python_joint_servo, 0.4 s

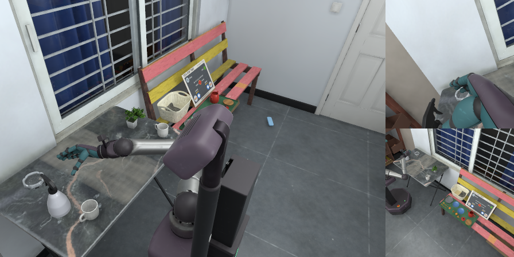R joints 67 91 109 118 -114 37 103, 575 99 957, 30 87 -39, 96 -28 9, 96, tips 15 -10 123, 21 103 125, 4 104 125, -13 104 122, -28 102 104. Torso joints 502. Base. Camera -187 553 1771, 33 -71 -62, -88 -47 7
arm.servo_j([1.161, 1.589, 1.898, 2.056, -1.990, 0.643, 1.803])
arm.gripper.move(0.096)
arm.move_thumb(0.015, -0.010, 0.123)
arm.move_index(0.021, 0.103, 0.125)
arm.move_middle(0.004, 0.104, 0.125)
arm.move_ring(-0.013, 0.104, 0.122)
arm.move_little(-0.028, 0.102, 0.104)
torso.move(0.502)
base.move(0.000, 0.000, 0.000)

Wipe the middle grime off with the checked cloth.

arm.move_thumb(0.015, -0.010, 0.124)
arm.move_index(0.021, 0.104, 0.125)
arm.move_middle(0.004, 0.105, 0.125)
arm.move_ring(-0.012, 0.104, 0.122)
arm.move_little(-0.029, 0.102, 0.104)
base.move(0.002, -0.063, 0.001)
